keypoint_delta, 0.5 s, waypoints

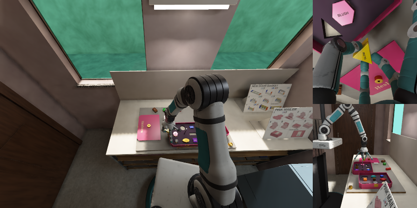R 96 824 419, -1 100 -1, -99 -1 10, 27, tips 0 -22 147, 104 -34 137, 12 17 147, -14 18 147, -108 -35 133. Base. Camera 921, 0 76 66, 100 0 0

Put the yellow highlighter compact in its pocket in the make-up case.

R569501543483501518519501482t500503500i500500500m498498499r503497499l500500500 B500500500
